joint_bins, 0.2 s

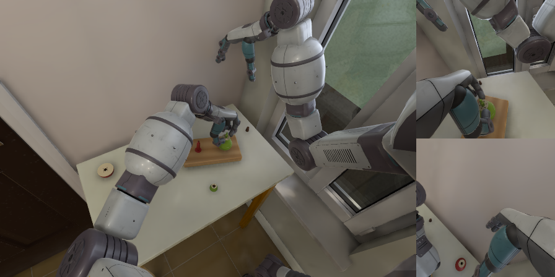R joints 41 20 15 130 25 -115 2, 592 -360 278, 0 0 -100, 100 0 0, 119, tips 21 -14 152, 30 130 154, 6 130 155. L joints 67 12 -67 98 71 -75 -12, 489 -230 81, -28 5 -96, -2 100 5, 15, tips 25 -34 133, 26 -82 134, 8 -56 79. Torso joints 489. Camera 229 197 723, 38 -47 -79, -72 -69 6

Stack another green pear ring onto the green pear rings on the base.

128 128 128 128 128 128 128 255 128 128 128 128 128 128 128 128 128 128 128 128 128 128 128 128 28 128 129 129 128 127 128 128 128 128 128
